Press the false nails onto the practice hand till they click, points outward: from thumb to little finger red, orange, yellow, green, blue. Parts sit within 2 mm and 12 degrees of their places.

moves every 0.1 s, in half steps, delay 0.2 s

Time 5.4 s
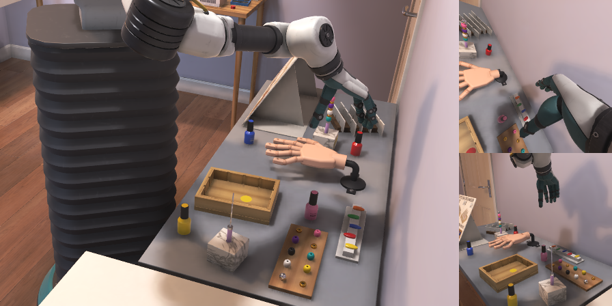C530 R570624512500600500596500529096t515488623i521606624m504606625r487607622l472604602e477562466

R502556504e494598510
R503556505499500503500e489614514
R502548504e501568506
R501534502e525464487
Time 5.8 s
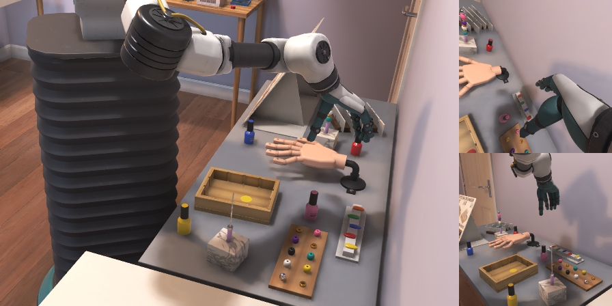C530 R570634512500600500596500529096t515488623i521606624m504606625r487607622l472604602e476570466

hold
hold
hold
hold
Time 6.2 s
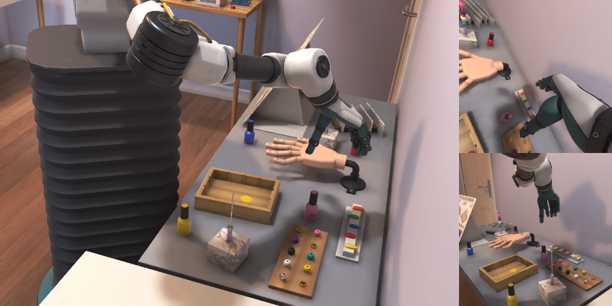C530 R570640512499600499596502529096t515488623i521606624m504606625r487607622l472604602e479573466

R496500502
hold
Rm500497500
Ri498500500m500480498r500487501l500497502
Ri496500500m501453483r500460494l502476507
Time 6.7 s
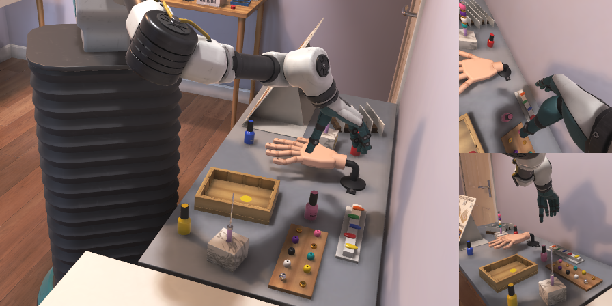C530 R570640512499600500596501529096t515488623i521606624m504606625r487607622l472604602e479572466

Ri495500500m502444459r502439468l506444494
Rm502459454r503448451l507438465
Ri498500500m502483466r502474452l505460454
Rr501494473l502489463
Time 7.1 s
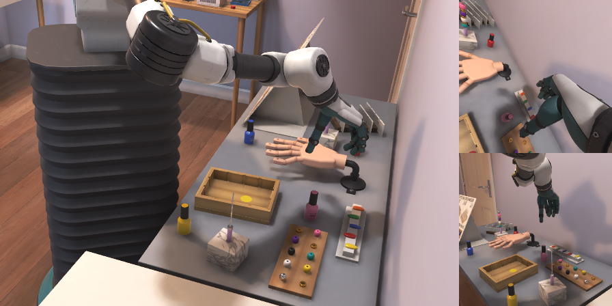C530 R570640512499600500596501529076t515488623i517605624m505552598r488554605l475563606e479572466

Rl500500487
Rt500502501i499498501r500500497l500501494
R503502496500492500500t500511501i499489501
R506506490500482500500t500511501i500488501
